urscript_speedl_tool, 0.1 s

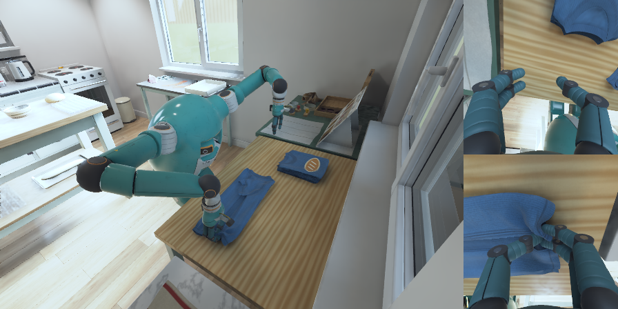R -83 666 481, 3 100 2, -57 3 -82, 0, tips 0 -6 138, 12 9 143, -12 6 141. L 219 550 1053, 0 100 0, -42 0 -91, 50, tips 0 34 145, 12 -33 147, -12 -33 147. Base. Camera 687, -3 56 83, 100 5 0

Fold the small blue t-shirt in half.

speedl(in_tool([-0.011, 0.000, -0.039, -0.09, -0.02, -0.01]), a=5) # right
rq_move(249) # right
set_thumb([0.000, -0.018, 0.005]) # right
set_index([0.000, 0.000, 0.000]) # right
set_middle([0.000, 0.012, 0.007]) # right
speedl(in_tool([0.000, 0.000, 0.000, 0.00, 0.00, 0.00]), a=5) # left
rq_move(154) # left
set_thumb([0.000, 0.000, 0.000]) # left
set_index([0.000, 0.000, 0.000]) # left
set_middle([0.000, 0.000, 0.000]) # left
set_base([0.000, 0.000, 0.00])
